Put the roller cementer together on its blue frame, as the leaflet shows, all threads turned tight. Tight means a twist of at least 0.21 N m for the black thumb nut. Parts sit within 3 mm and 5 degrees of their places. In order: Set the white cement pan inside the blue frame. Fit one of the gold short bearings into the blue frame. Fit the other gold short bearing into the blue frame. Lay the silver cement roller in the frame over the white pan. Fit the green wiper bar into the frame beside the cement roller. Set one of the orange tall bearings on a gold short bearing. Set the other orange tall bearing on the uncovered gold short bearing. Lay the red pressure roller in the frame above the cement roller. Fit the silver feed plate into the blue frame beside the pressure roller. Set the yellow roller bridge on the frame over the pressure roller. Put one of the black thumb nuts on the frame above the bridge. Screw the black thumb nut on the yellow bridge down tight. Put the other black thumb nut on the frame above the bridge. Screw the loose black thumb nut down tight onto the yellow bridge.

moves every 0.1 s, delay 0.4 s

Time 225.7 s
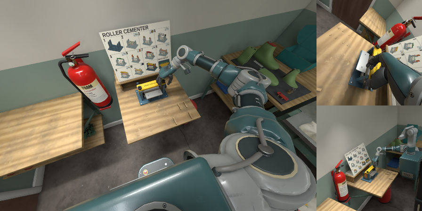C559 R511635371500600501402500478035t517523625i524572626m506572625r490540566l479539560e581577315 E481559

R471500505i499494499m500498500e477501509
R475498481i500498500
R492497467m500501500
R506499461i500501500
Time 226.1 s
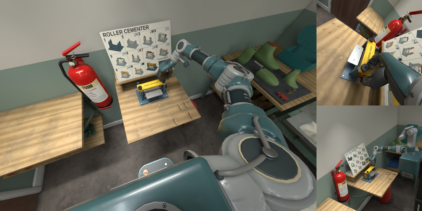C559 R507636385500600500402500478036t515522624i524573626m506572625r490540566l479539560e567576321 E481559

R509500459
R503500466t512507501
Rt507508500
R498500497t501502500
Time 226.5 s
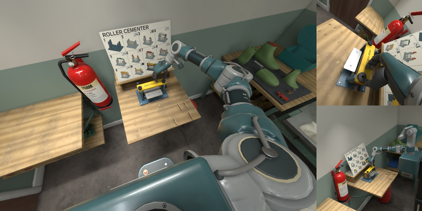C560 R503635376500600501402500478041t505515624i524571626m506572625r490540566l479539560e573577318 E481559

hold
hold
hold
hold
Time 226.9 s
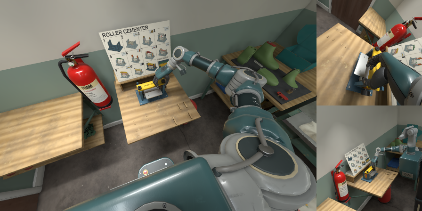C559 R503636368500600501402500478035t517522625i524572625m506572625r490540566l479539560e579577315 E481559

R500499498
R500499499
hold
hold
